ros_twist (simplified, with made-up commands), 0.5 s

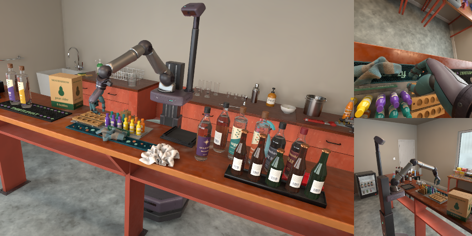R 670 -156 141, -29 18 -94, 80 -49 -34, 17, tips 15 31 125, 23 62 126, 6 62 126, -10 40 66, -21 39 59. Base. Camera 1827 760 674, -88 -32 -35, -37 92 9

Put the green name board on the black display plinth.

twist: {linear: {x: 0.015, y: 0.140, z: -0.014}, angular: {x: 0.01, y: 0.00, z: -0.11}}
gripper: {position: 0.017}
thumb: {thumb_x: 0.000, thumb_y: 0.000, thumb_z: 0.000}
index: {index_x: 0.000, index_y: 0.000, index_z: 0.000}
middle: {middle_x: 0.000, middle_y: 0.000, middle_z: 0.000}
ring: {ring_x: 0.000, ring_y: 0.000, ring_z: 0.000}
little: {little_x: 0.000, little_y: 0.000, little_z: 0.000}
cmd_vel: {linear: {x: 0.000, y: 0.000}, angular: {z: 0.000}}
